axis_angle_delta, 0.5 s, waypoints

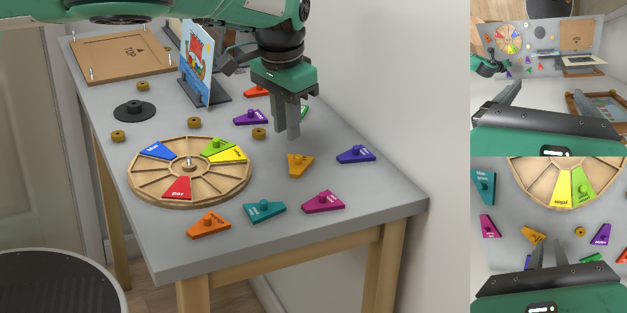R 610 -201 855, 9 2 -100, -48 88 -2, 23. L 516 86 1308, 0 0 -100, 0 100 0, 110. Camera 425 -1093 1383, 9 84 -54, 99 -13 -2

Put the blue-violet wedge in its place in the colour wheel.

right position: 11.0 -2.4 -0.1; rotation: 0.24 -0.32 -0.92 15.2
left position: 0.0 0.0 0.0; rotation: -0.59 -0.81 0.02 0.1
